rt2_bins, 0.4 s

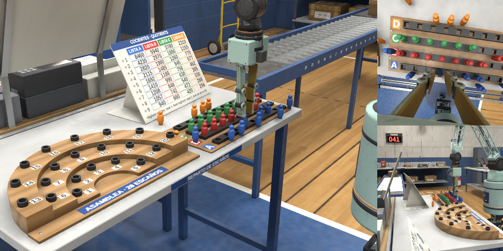R 515 103 920, 0 0 -100, 0 -100 0, 34. Base. Camera -308 1374 1487, 59 -71 -39, -76 -64 0

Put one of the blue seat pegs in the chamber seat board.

0 128 128 108 128 128 128 205 128 128 128
